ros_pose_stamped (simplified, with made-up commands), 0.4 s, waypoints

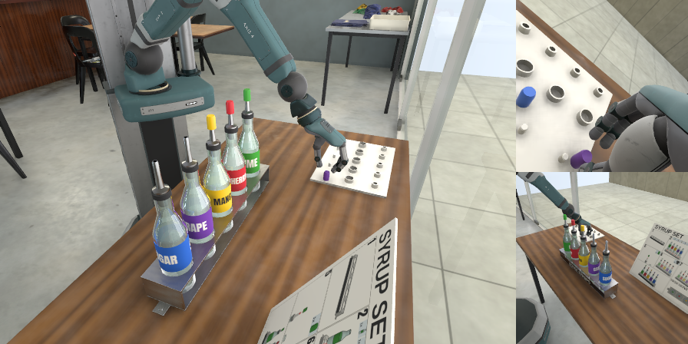R 574 353 56, -1 0 -100, 84 55 -1, 27, tips 15 25 125, 24 67 125, 6 68 125. Base. Camera 1135 -167 506, -74 40 -54, 47 88 -1
pose: {position: {x: 0.5736, y: 0.3529, z: 0.0558}, orientation: {x: -0.477, y: -0.879, z: 0.003, w: 0.002}}
gripper: {position: 0.0275}
thumb: {thumb_x: 0.0147, thumb_y: 0.0252, thumb_z: 0.1248}
index: {index_x: 0.0239, index_y: 0.0673, index_z: 0.1254}
middle: {middle_x: 0.0061, middle_y: 0.0680, middle_z: 0.1250}
base: {forward: 0.0000, left: 0.0000, turn_left: 0.000}

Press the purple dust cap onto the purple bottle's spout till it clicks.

pose: {position: {x: 0.5733, y: 0.3522, z: 0.0334}, orientation: {x: -0.477, y: -0.879, z: 0.000, w: -0.002}}
gripper: {position: 0.0278}
thumb: {thumb_x: 0.0149, thumb_y: 0.0248, thumb_z: 0.1240}
index: {index_x: 0.0239, index_y: 0.0671, index_z: 0.1256}
middle: {middle_x: 0.0061, middle_y: 0.0681, middle_z: 0.1249}
